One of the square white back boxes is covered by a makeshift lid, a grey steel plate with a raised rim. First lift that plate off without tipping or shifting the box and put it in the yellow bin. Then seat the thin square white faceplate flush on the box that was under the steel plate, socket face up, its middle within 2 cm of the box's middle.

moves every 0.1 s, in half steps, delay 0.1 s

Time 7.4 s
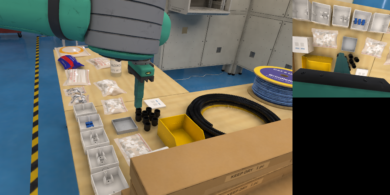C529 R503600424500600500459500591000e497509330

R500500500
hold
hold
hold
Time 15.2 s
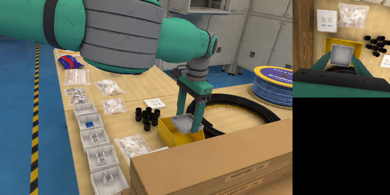C529 R547606406500600500460500592085e496513327

R497570499e498536508
R500566500e498536508
R500556500e498532508
R500542500e499524506
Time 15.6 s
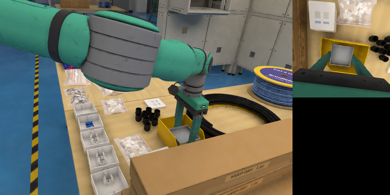C529 R546620406500600500460500592085e496521329

R500528500
R500518500
R500508500
R500504500500500500521
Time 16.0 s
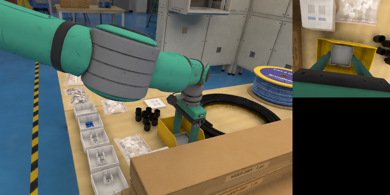C529 R546627406500600500460500592085e495525330

hold
hold
hold
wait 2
R500484500
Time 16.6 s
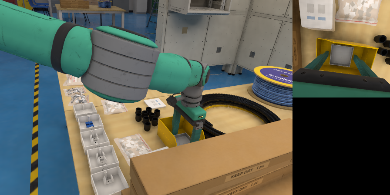C529 R546627406500600500460500592106e495526330

R500464500
R500436500e502460487
R498412501e503446486
R497398511e505440492
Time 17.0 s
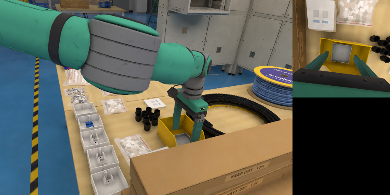C529 R546618406500600500460500592106e496521328

R491402527e507444507
R481430561e512462535
R473462590e516482560
R468486604e517496577
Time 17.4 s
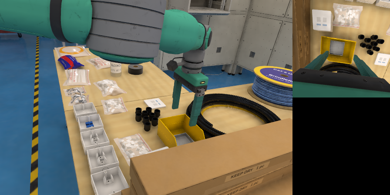C529 R543600416500600500460500592106e497510330

R468496604e515502580
R468502607e511506585
R466500608e507506587
R468502607e504506589
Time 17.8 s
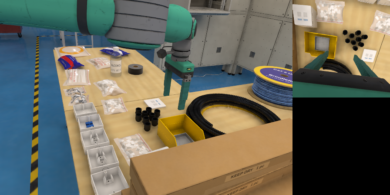C529 R537599438500600499460500592106e500510348

R467506613e500508594
R467516610e495516595
R466528608e489522596
R469542597e485530589
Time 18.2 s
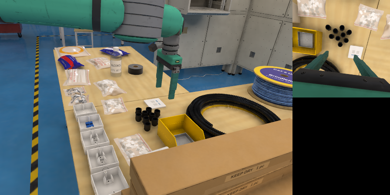C529 R530602461499600499460500592106e500512368

R473552585e481534583
R481556564e481534564
R486550546
R494538528
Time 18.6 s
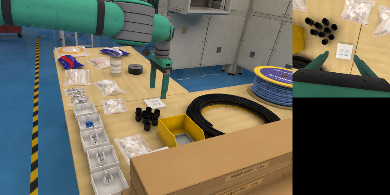C529 R524612478499600499460500592106e496519387

R496526517
R498512508
hold
hold
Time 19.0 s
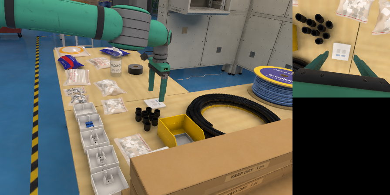C529 R523617481500600500460500592106e494523392

hold
hold
R499510498
R499522498
R499534498
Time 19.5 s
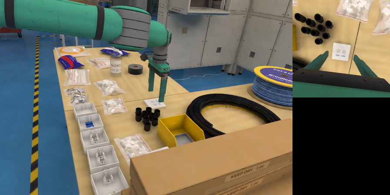C529 R523619481500600500460500592106e494524392

R499538498
R499538498
R499530498e497510502
R500520500
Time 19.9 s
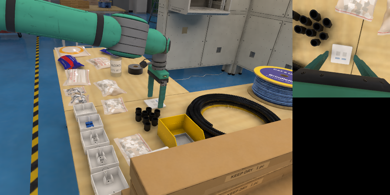C529 R523626481500600500460500592106e493528393

R500512500
R500506500
hold
R500500500500500500466
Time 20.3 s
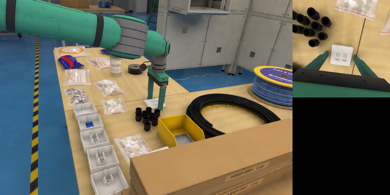C529 R523629480500600500460500592106e492529393

hold
hold
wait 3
R500486500
R498468501
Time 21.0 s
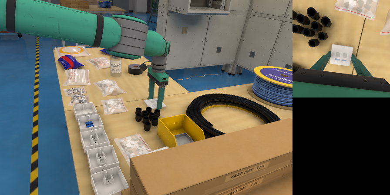C529 R523629480500600500460500592085e492529393

R496442498
R488424496e516454476
R465420486e519446462
R440430476
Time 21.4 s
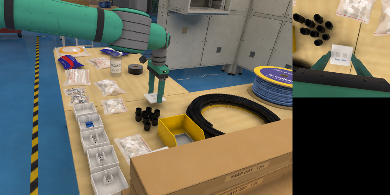C529 R522618480500600500460500592085e495523390

R422454466
R408478463499498503500
R402494460e509488454
R401498458e508488460
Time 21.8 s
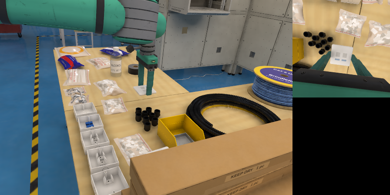C529 R506607474501600500459500591085e498516379

R401500458499498503500e505494466
R401502458e504498472
R399502459
R400500461498498501500
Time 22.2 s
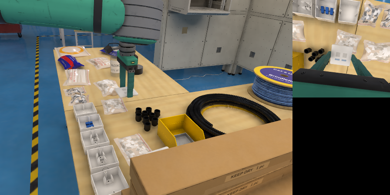C529 R485607464501600501458500591085e500514371

R402500460
R402502460e501502494
R405502460e500502500
R412504465e499506506
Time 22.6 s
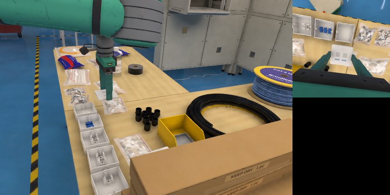C529 R464607456501600500458500591085e500515368

R427504470499498503500
R443506477
R461508482
R475508490
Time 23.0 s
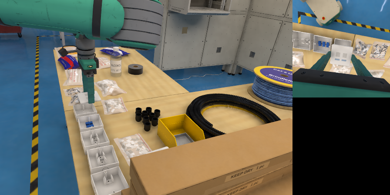C529 R449608449500600500457500590085e500516369

R488506496
R497502499
hold
hold
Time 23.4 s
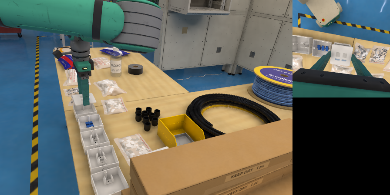C529 R445609448500600500457500590085e500518370

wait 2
R500510500
R500522500
R498532501
R498536501e497516507
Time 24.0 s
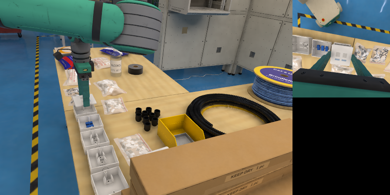C529 R445612448500600500457500590085e499520370

R500534500499498498500
R500526500
R500518500
R500510500
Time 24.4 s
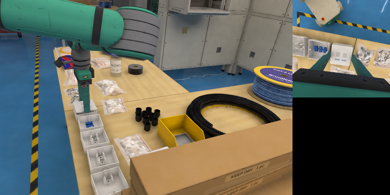C529 R445619448500600499456501590085e499523371

R500504500
hold
hold
R500502500500500500510
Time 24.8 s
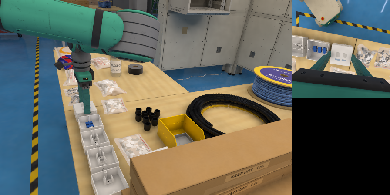C529 R445620448500600500456500590085e499524371

R500502500500500500509
R500500500
hold
R500492500
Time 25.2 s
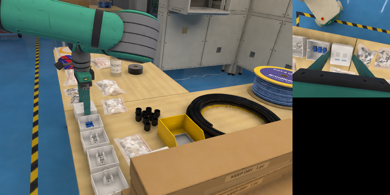C529 R445620448500600500456500590094e499524371

R500478500
R500454500
R500428500e507454496
R500412500500500500534e507442496
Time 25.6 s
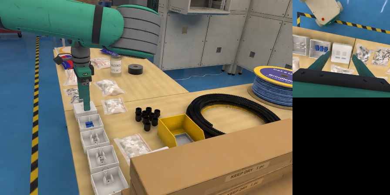C529 R445613448500600500456500590094e499521371

R500408500e504440495
R500420500e502450496
R500444500e501464497
R500468500
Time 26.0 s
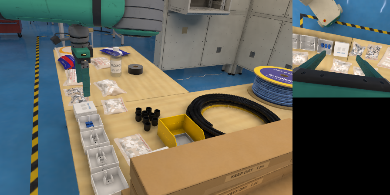C529 R445595448500600500456500590128e500509370

R500488500
hold
hold
hold
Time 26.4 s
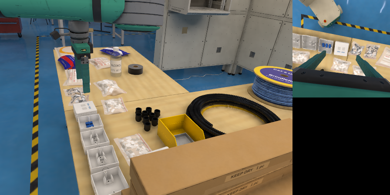C529 R445593448500600500456500590128e500507369

hold
hold
hold
hold
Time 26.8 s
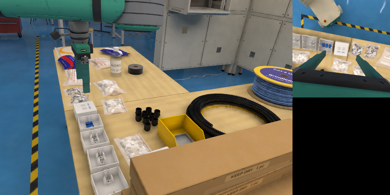C529 R445593448500600500456500590128e500507369

hold
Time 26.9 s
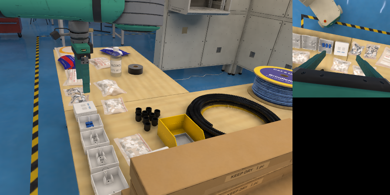C529 R445593448500600500456500590128e500507369

hold
hold
hold
hold
hold
hold
hold
hold
hold
hold
hold
hold
hold
hold
hold
hold
hold
hold
hold
hold
hold
hold
hold
hold
hold
hold
hold
hold
hold
hold
hold
hold
hold
hold
hold
hold
hold
hold
hold
hold
hold
hold
hold
hold
hold
hold
hold
hold
hold
hold
hold
hold
hold
hold
hold
hold
R500500500
hold
hold
hold
hold
hold
R501498497
hold
hold
R499500503
R498500504
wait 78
done
